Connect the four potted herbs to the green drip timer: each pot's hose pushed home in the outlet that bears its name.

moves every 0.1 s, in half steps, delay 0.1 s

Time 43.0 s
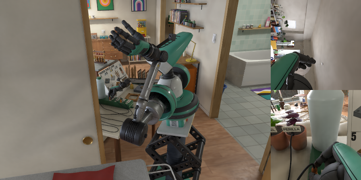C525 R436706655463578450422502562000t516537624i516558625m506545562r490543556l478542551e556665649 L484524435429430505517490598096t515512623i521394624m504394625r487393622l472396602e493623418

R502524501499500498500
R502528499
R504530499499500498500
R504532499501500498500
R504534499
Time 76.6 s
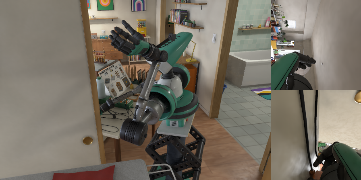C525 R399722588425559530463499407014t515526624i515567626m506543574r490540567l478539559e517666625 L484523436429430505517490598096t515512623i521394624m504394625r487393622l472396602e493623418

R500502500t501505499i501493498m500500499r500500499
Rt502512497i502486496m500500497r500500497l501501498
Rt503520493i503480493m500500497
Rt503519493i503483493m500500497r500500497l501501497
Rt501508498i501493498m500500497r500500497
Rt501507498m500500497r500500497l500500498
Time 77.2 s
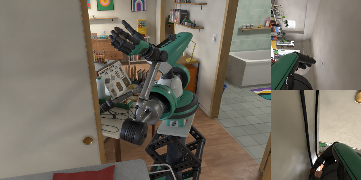C525 R399722588425559530463499407001t515534622i516558623m506543571r490540564l479540557e517666625 L484523436429430505517490598096t515512623i521394624m504394625r487393622l472396602e493623418

R502494501500502500500t501510497i501491497m500500497r500500497l500500498
R504486505498504499500t501509497i501492497m500500497r500500497l500500498
R507472510493506498500i501491498m500500497l500501498
R511460516487510497500m500500497r500501497l500501498
R514454521482514497500t502510497l500501498
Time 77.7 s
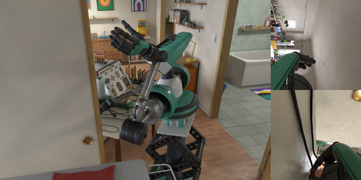C525 R400719589426560530460497408002t515534623i516558624m506543566r490540559l479540553e519667627 L483524436429430505517490598096t515512623i521394624m504394625r487393622l472396602e493623418

R520452526479516493500i502490496m500501498
R523452531475520492500t502511497i502489496r499501499l500501499
R524456535473522493500t501513497i502488496m500501499
R525458539473522493500t501516495i502485494m500501499r500501499
R527458538471522493500t501514496i502487495r500501499
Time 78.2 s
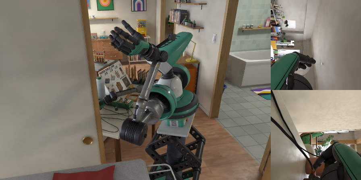C525 R406707596435570528445482418002t515534623i516558624m506544563r490542557l478542551e527668634 L483523436429430505517490598096t515512623i521394624m504394625r487393622l472396602e493623418

R527458538471524492500t502515495i503485494r500502499
R528460540471524492500t503518493i504482492
R528460540471524492500t503521492i504479491e529494523
R529462538473522491500t503518493i501482492
R527462538473522491500t503510497i500490496
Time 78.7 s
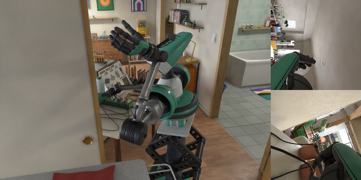C525 R414696606445581520427466440001t514535623i518557624m506545563r490543556l478542551e536668640 L483524436429430505517490598096t515512623i521394624m504394625r487393622l472396602e493623418

R528464540471524492500
R530472541471524492500
R530480541471522492500
R531490543473522491500
R531496545473524493500
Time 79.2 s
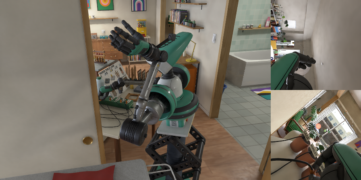C525 R422688617455589507414460468002t515534623i517557624m506545563r490543556l478542551e544667645 L484523436429430505517490598096t515512623i521394624m504394625r487393622l472396602e493623418

R531500545471524493500
R531500543471522492500
R533498543471522492500
R533500545473524491500
R533500545473524491500
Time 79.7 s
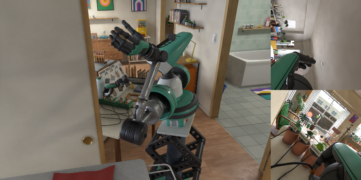C525 R431688628462592492408461498002t515534624i517557624m506545563r490543556l478542551e554667648 L484523436429430505517490598096t515512623i521394624m504394625r487393622l472396602e493623418

R531500545471522492500
R531500545471522492500
R533502545471524492500
R533500545471524492500
R533500545471522492500
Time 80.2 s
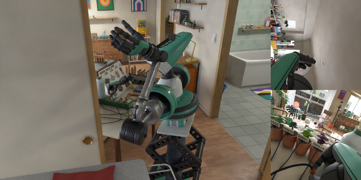C525 R440688640465590475408472528002t515534624i517557624m506545563r490543556l478542551e563665650 L483523436429430505517490598096t515512623i521394624m504394625r487393622l472396602e493623418

R533504543473522491500
R530512541473522493500e529482508
R527524536475520492500
R523538531475520492500
R517544522479516493500
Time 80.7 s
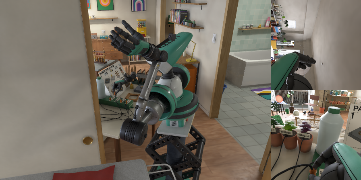C525 R449691651464584459415489552002t515534624i517557624m506545563r490543556l478542551e571661652 L484523436429430505517490598096t515512623i521394624m504394625r487393622l472396602e493623418

R511546516484512496500
R507536509489510497500
R505522505493506498500
R503508503498502499500
hold
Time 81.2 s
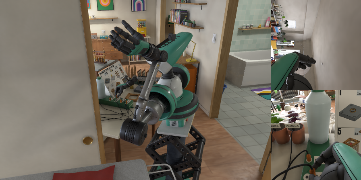C525 R452701654462579452421500562002t515534624i517557624m506545563r490543556l478542551e574663651 L483523436429430505517490598096t515512623i521394624m504394625r487393622l472396602e493623418

hold
hold
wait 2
R497500497
R494500493
R490502488t503511497
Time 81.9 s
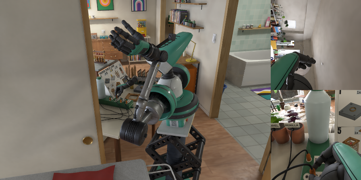C525 R451701654463579452422501562002t515534624i517557624m506545563r490543556l478542551e573663651 L484523436429430505517490598096t515512623i521394624m504394625r487393622l472396602e493623418

R489502484499500502500
R489504484
R490506486
R493506491
R497506497
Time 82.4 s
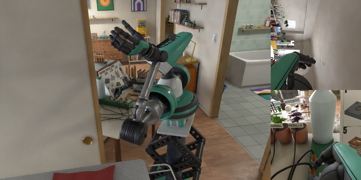C525 R449702650462578451422500562003t516533624i517557624m506545563r490543556l478542551e571666650 L484523436429430505517490598096t515512623i521394624m504394625r487393622l472396602e493623418

hold
R500502500
R500504500
R500504500
R500504500
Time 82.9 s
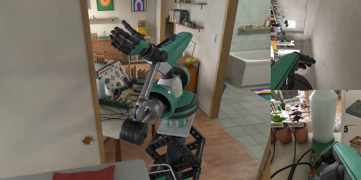C525 R448703650462578451422500562003t516533624i517557624m506545563r490543556l478542551e571666649 L484523436429430505517490598096t515512623i521394624m504394625r487393622l472396602e493623418

R500504500
R502506499
R502506499
R500506500
R500506500
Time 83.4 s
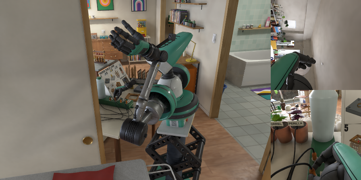C525 R448705650462578451422500562003t516534624i517557624m506545563r490543556l478542551e571667649 L484523436429430505517490598096t515512623i521394624m504394625r487393622l472396602e493623418

R500506500t501513496i501489496
R500508500t501516494i502486494
R500510500t502519493i503483493
R502512499t502522491i504480491
Rt502524490i504478489
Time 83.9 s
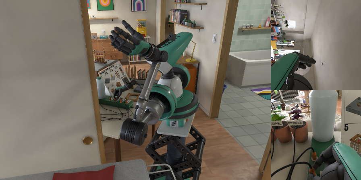C525 R448705650461578451422500562002t517534624i517557624m506545563r490543556l478542551e571667649 L484523436429430505517490598096t515512623i521394624m504394625r487393622l472396602e493623418

Rt502527488i505475487
Ri505475488
hold
hold
R499508498500500500500
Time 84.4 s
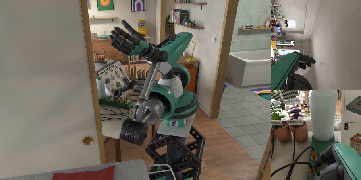C525 R448706650461578451422500562001t516535623i516557624m506545563r490543556l478542551e571667649 L484524436429430505517490598096t515512623i521394624m504394625r487393622l472396602e493623418

R500510500499500502500
R502512499
R502516499501500502500
R502520499t501525489i505474487
R502522499500500500500
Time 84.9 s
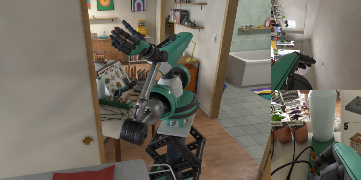C525 R448706650459577451422498562001t517535623i516557624m506545563r490543556l478542551e572668648 L484523435429430505517490598096t515512623i521394624m504394625r487393622l472396602e493623418

R501526498
R501528498
R501528498501500498500
R501524498
hold
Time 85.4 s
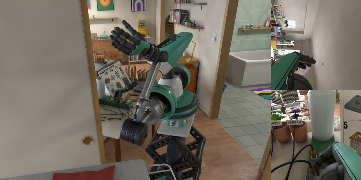C525 R449708651458577452422496562001t517535623i517557624m506545563r490543556l478542551e572668648 L484524435429430505517490598096t515512623i521394624m504394625r487393622l472396602e493623418

Rt501527488i504476488
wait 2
R501514498
R501504498
R499498498
R501494498
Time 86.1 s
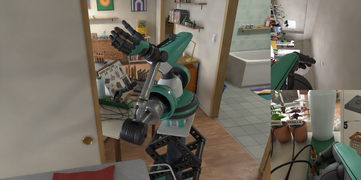C525 R449708650458577452422497562001t517535623i517557624m506545563r490543556l478542551e572668648 L484524436429430505517490598096t515512623i521394624m504394625r487393622l472396602e493623418

R501494498
hold
hold
R500498500
R500502500t502520492i503480491
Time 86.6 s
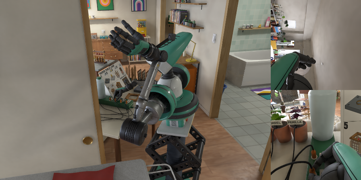C525 R449707650459577452422497562001t516535623i516557624m506545563r490543556l478542551e572668648 L483523436429430505517490598096t515512623i521394624m504394625r487393622l472396602e493623418

Rt501507498i501493498
Rt499500500i498501500
R499500498t499499500
Rt500498500i499501500
Rt500498500i499502500
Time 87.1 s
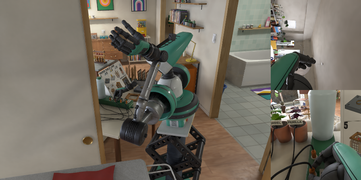C525 R449707650459577452422497562004t516533623i518560625m506545563r490543556l478542551e572668648 L484523436429430505517490598096t515512623i521394624m504394625r487393622l472396602e493623418

Rt500493500i498506500m500499502r500499501l500499501
Rt500492501i498509500m500499506r500499502l500500503
Ri499506500r500498506l500499504
Ri499503500m500498505r500499504l501498506
Rm500498504r500497504
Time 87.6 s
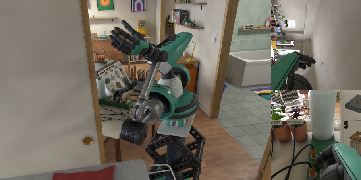C525 R449708650459577452422497562016t516525624i516568625m506544568r490541560l478541555e572668648 L484523436429430505517490598096t515512623i521394624m504394625r487393622l472396602e493623418

R503496503t499500500m500499504r500498504l500500502
R506490507i500501500l500500502
R510480512
R513470517t500497500i500503500m500501501r500501501
R518458520t500491500i499508500m500501501r500501501l501499501
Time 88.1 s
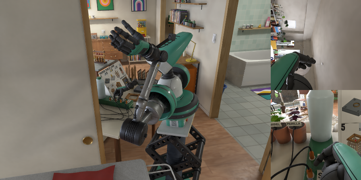C525 R450705652459577452422497562016t515525624i515570625m506542572r490539565l478540559e573667649 L484523436429430505517490598096t515512623i521394624m504394625r487393622l472396602e493623418

R522448521t500497500i499503500m500501501r500501501
R528442517t500494500i500505500m500501501
R533438514t500491500i500509500
R544440509t500485500i500514500
R552446502e550414515
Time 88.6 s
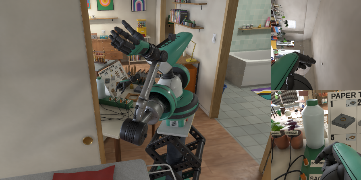C525 R458690657458577452422497563034t515513625i515581625m506544574r490540566l479539560e580657653 L484523436429430505517490598096t515512623i521394624m504394625r487393622l472396602e493623418

R549454499e551392513
R542462495
R529474494500498500500
R518484497
R508494500
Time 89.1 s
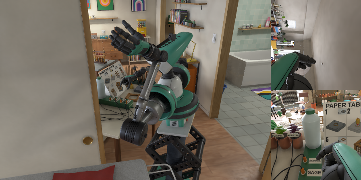C525 R469680656458577452422497562048t515504624i515589625m506544574r490540566l479539560e591630655 L484523436429430505517490598096t515512623i521394624m504394625r487393622l472396602e493623418

hold
hold
R500498500
hold
hold
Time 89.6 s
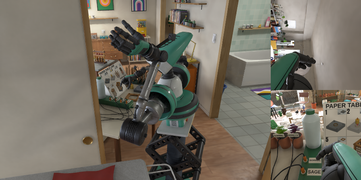C525 R469679656459577452422497562048t515504624i515589625m506544574r490540566l479539560e591625655 L484523436429430505517490598096t515512623i521394624m504394625r487393622l472396602e493623418

hold
hold
hold
hold
hold
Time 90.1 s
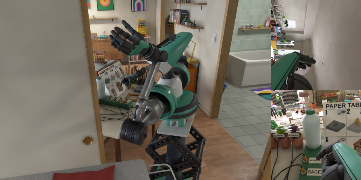C525 R469679656459577452422497562048t515504624i515589625m506544574r490540566l479539560e591625655 L484523436429430505517490598096t515512623i521394624m504394625r487393622l472396602e493623418

hold
hold
hold
hold
hold
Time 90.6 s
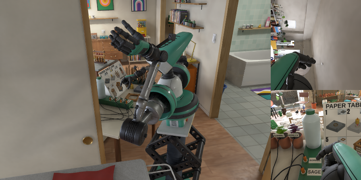C525 R469679656459577452422497562048t515504624i515589625m506544574r490540566l479539560e591625655 L484523436429430505517490598096t515512623i521394624m504394625r487393622l472396602e493623418

done
